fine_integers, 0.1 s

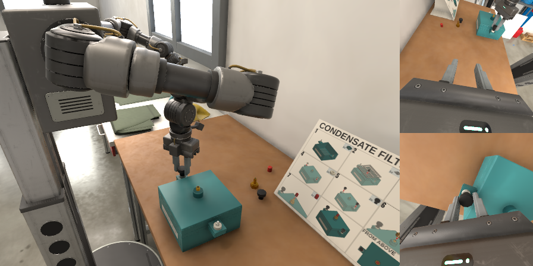R 310 -155 932, -1 -1 -100, 58 -81 0, 30. L 487 240 1035, -2 -85 -53, -100 1 1, 40. Base. Camera 81 -813 1454, 36 80 -48, 91 -41 0
31043,-15455,93155,29881,9574,-210,3045,48736,24006,103513,15959,-16104,8753,4004,0,0,0

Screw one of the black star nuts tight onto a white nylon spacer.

31057,-15450,93160,31164,3860,-220,2579,48749,24002,103508,15960,-16103,8750,4004,1,0,2
